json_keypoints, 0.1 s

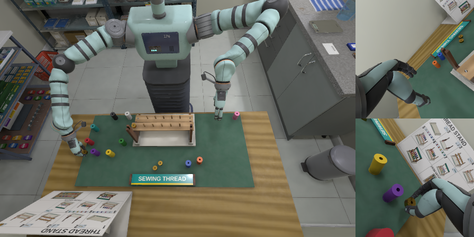R 595 -431 73, 1 0 -100, 96 28 1, 9, tips 12 23 104, 14 53 105, 5 36 55. L 454 268 268, 0 0 -100, -100 0 0, 61, tips 13 -3 105, 18 -76 105, 4 -76 105. Base. Camera 841 132 913, -47 -6 -88, -2 100 -5
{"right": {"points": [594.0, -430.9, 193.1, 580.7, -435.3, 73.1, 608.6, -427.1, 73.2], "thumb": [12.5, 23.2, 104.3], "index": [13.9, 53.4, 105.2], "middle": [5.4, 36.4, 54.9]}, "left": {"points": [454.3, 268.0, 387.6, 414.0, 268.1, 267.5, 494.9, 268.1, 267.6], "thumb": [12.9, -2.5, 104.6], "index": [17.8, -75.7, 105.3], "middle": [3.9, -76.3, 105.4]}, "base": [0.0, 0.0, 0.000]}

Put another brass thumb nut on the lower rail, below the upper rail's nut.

{"right": {"points": [575.5, -416.0, 234.4, 566.7, -419.5, 114.3, 585.6, -412.9, 114.4], "thumb": [14.5, 42.2, 98.3], "index": [16.1, 35.6, 98.5], "middle": [5.4, 37.4, 52.9]}, "left": {"points": [454.2, 268.1, 387.5, 413.6, 268.3, 267.5, 495.2, 268.2, 267.6], "thumb": [13.0, -1.6, 104.6], "index": [17.7, -76.1, 105.3], "middle": [4.0, -76.4, 105.4]}, "base": [0.0, -0.1, 0.000]}
